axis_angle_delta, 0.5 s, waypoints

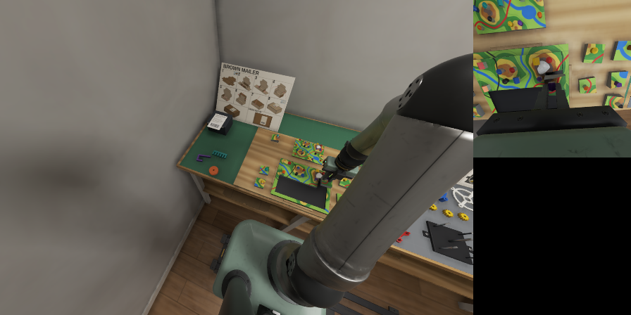R 426 -86 92, 0 0 -100, 0 -100 0, 14. Base. Camera -2 176 724, 51 20 -84, 37 -93 0

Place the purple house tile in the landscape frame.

position: -0.1 0.0 -0.7; rotation: 0.57 -0.06 0.82 0.1; gripper: 0.0
base: 0.0 0.0 0.0
